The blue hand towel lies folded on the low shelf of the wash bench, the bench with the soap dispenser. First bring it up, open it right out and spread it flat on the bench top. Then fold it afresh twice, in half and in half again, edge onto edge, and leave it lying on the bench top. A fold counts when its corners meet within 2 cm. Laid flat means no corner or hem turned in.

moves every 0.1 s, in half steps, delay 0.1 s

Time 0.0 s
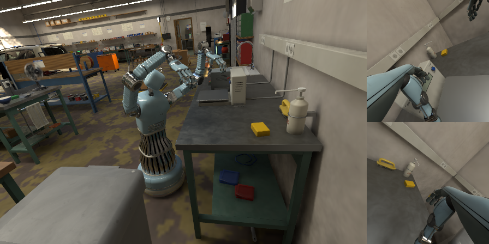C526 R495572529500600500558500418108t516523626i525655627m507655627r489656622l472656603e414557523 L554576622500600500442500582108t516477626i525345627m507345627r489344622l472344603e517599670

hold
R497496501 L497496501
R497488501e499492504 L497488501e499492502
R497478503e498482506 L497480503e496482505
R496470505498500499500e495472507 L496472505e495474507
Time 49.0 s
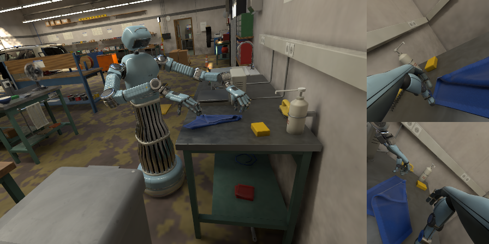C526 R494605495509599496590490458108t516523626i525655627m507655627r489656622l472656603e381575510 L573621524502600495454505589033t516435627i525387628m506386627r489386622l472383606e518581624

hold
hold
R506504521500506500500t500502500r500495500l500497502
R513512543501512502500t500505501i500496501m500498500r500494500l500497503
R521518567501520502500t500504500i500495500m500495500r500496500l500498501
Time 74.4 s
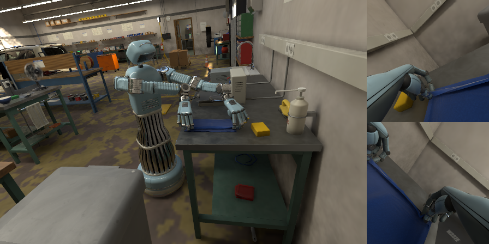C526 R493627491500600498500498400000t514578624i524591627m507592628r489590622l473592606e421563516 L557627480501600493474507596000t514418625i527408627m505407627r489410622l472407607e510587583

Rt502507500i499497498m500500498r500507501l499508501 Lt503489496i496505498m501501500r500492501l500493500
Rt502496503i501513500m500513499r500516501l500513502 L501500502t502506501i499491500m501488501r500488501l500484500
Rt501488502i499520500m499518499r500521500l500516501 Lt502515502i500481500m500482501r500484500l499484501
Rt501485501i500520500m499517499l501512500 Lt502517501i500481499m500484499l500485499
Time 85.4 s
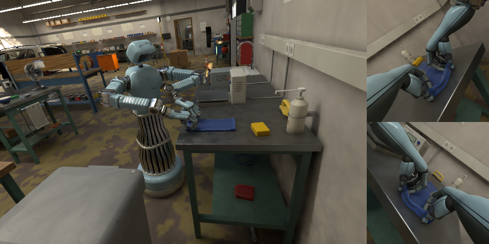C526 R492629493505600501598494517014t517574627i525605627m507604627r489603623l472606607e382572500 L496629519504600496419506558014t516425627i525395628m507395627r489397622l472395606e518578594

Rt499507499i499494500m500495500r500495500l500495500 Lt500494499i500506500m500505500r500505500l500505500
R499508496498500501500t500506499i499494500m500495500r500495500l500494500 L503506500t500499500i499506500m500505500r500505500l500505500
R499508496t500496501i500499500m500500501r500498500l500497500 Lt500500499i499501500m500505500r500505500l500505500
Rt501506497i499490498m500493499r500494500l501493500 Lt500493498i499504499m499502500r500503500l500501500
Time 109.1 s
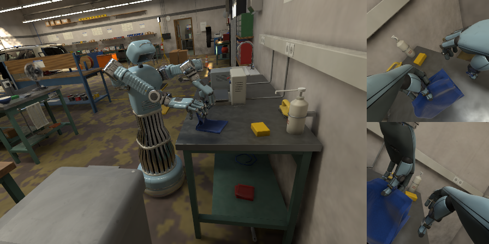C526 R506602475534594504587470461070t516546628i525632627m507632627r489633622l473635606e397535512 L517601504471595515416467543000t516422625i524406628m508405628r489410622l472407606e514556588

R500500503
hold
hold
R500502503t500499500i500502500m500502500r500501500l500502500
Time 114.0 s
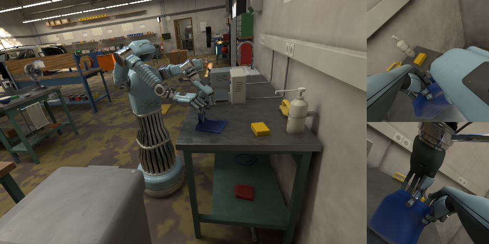C526 R510602492529595504587475458002t516573628i525592628m507592628r489591622l472593606e411521528 L517601504471595515416467543000t516422625i524406628m508405628r489410622l472407606e514556588

Rt502527488i496486494
hold
R498500501
Rm499490497
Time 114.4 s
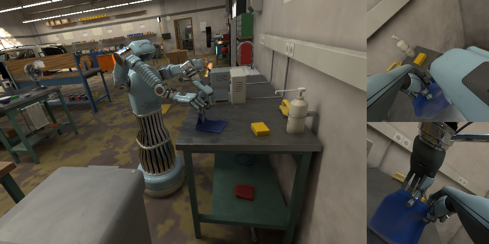C526 R510602492529595504587475458000t515579626i523593627m507593627r489591622l472592606e411521528 L517601504471595515416467543000t516422625i524406628m508405628r489410622l472407606e514556588

hold
hold
R488496507e484494495 L486496508
R473492514e474486495 L471492515
R462490519e468480497 L462490519
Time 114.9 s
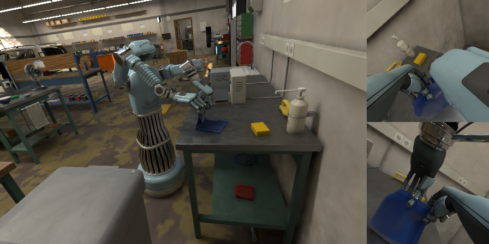C526 R508602493529595504587475458000t515579626i522594627m506593627r489591622l472592606e408520527 L515601505471595515416467543000t516422625i524406628m508405628r489410622l472407606e514556589

R457494523e464482495 L457494523
R455504524e462486494 L455504524
R456512521e465492491 L456510521
R462512519e470494490 L462512519
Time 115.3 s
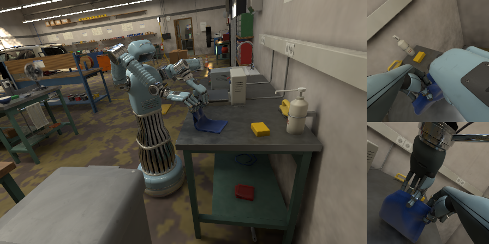C526 R500601497530595503587474458000t515579626i522594627m506593627r489591622l472592606e402517527 L507601509471595514416468543000t516422625i524406628m508405628r489410622l472407606e515555590

R469510516e475496491 L469510516
R483506511e485500494 L483506511
hold
hold
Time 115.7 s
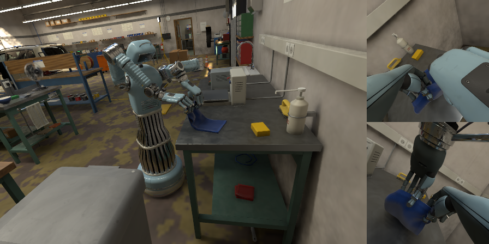C526 R493603500530595504587474458000t515579626i522594627m506593627r489591622l472592606e397516525 L501603512471595514416468543000t516422625i524406628m508405628r489410622l472407606e515556590

R500498500 L500498500
hold
hold
hold
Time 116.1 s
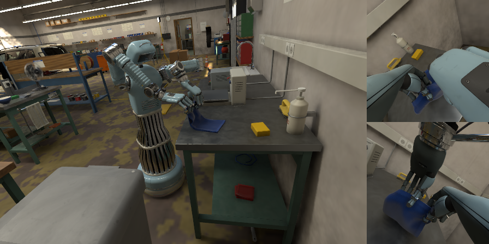C526 R493603500530595504587475458000t515579626i522594627m506593627r489591622l472592606e397516525 L501603512471595515416467543000t516422625i524406628m508405628r489410622l472407606e515556590

R499498498
hold
hold
hold
R517506492 L518504494
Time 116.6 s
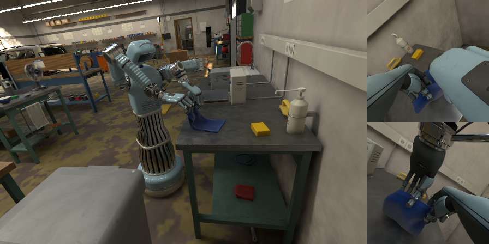C526 R493603500530595504587475458000t515579626i522594627m506593627r489591622l472592606e397516525 L501603512471595515416467543000t516422625i524406628m508405628r489410622l472407606e515556590

R537510482 L537510482
R550518474 L552516475
R556518472 L556520472
R552524473 L555526473
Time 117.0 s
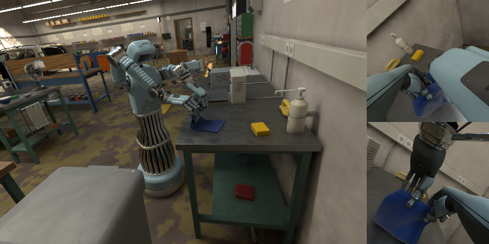C526 R503607495529596504587475458000t515579626i522594627m506593627r489591622l472592606e404523522 L511606507471594515416467543000t516422625i524406628m508405628r489410622l472407606e515558589

R550532474 L553532474
R552536473 L552536473
R550536474 L552538475
R547536476 L549536478
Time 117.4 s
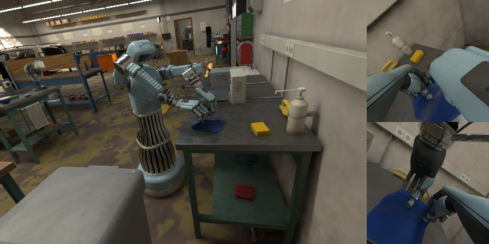C526 R513613490529596504588475458000t515579626i522594627m506593627r489591622l472592606e410531520 L521613502470594515416467543000t516422625i524406628m508405628r489410622l472407606e514562588

R544536479 L546536477
R541536478 L541536478
R537534479 L538534481
R529528485 L529528485e490508487
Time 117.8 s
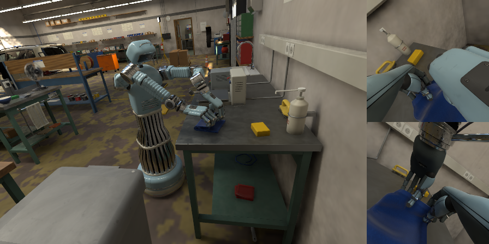C526 R523621485529596504588475458000t515579626i522594627m506593627r489591622l472592606e417544518 L530620497470594515416467543000t516422625i524406628m508405628r489410622l472407606e512567584

R520520490 L518520491
L508508497
R502502499
hold
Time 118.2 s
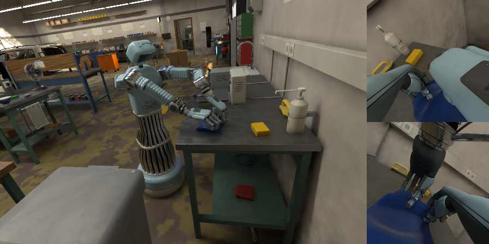C526 R527624483529596504587475458000t515579626i522594627m506593627r489591622l472592606e420553517 L534624495471594515416467543000t516422625i524406628m508405628r489410622l472407606e510568582

L501500502
hold
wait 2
R500498500t504523490m500491497l500501500 Lt502480494i498514494r500499500l500499500
R500496497t503513496i501495498m500500499r499507501l500508501 Lt502488497i500505497m499501498r500492501l499492501
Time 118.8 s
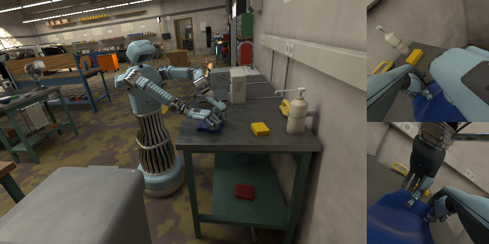C526 R527625483529595504587475458000t515579626i522594627m506593627r489591622l472592606e420553517 L534624495471595515416467543000t516422625i524406628m508405628r489410622l472407606e511568582

R503496498t502497500i503511500m501513500r500512501l499516501 L503498500t501504502i501489500m499489500r500488501l499483501
R504496499t501486500i502519500m500519500r500517500l500520500 L506498501t500513501i501481500m499485499r500483500l499481500
R506496501t501484500i501519500m500518500l501515499 L504498499t500516501i500481500m499484499l501485499
R506494501t500488500i500511500m500510500r500512499l501509499 L504498499i500489499m500491499r500488499l501491499
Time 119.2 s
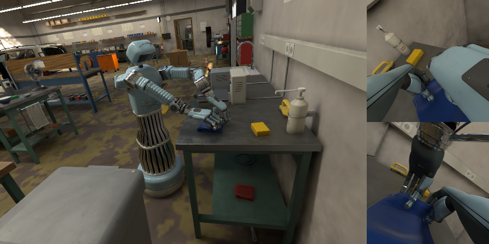C526 R527624482529596504587475458019t516573626i525608627m507609627r489605623l471611607e420553517 L535624495471594515416467543021t516430627i525392628m507392627r489395623l471389607e511568582

R504496499t500490500i500503500m500502500 L504498499t500503500i500497500m500497500l501496499
R506496498t500499500i500499500 L507500500i500501500
R510496497499500498500 L509500498t500499497
R514494495498500497500t500504496 L512500496499500498500t500498498
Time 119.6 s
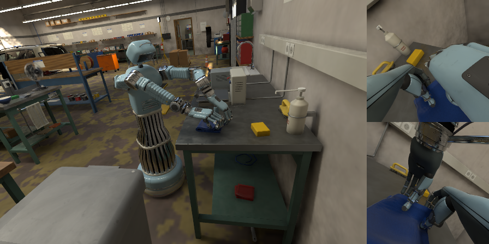C526 R529623482530595504587475458037t516561630i525614627m506614627r489614622l472617607e420554517 L537624495471594515416467543034t516437628i525386627m506386627r489386622l472383606e510568581

R518494494498498497500t501504495 L516500495t500499500
R524494492498496494500t500500499i500498500m500498500r500496500l500497500 L522502496499500498500
R527498489498498494500t499496501i500499500m500500499r500500501l500500499 L525504493499500498500
R529498488i500501500m500501500r500501500l500501500 L527506492
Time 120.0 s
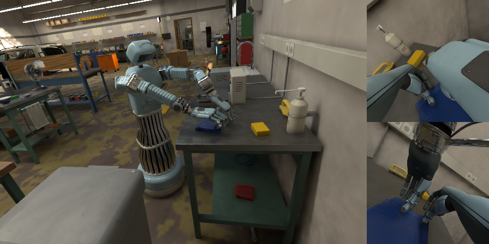C526 R534622480532595503587472460027t517570626i525613627m506613627r489612622l472615606e421560516 L541625494472595514416468543032t516435627i525386627m506386627r489386622l472383606e509569580

R530496490498500494500i500501500m500501500 L526504495
R523498487498502494500t500499500 L525500496
R511492484498502494500 L519490498499502496500
R502476486 L512476503498504494500
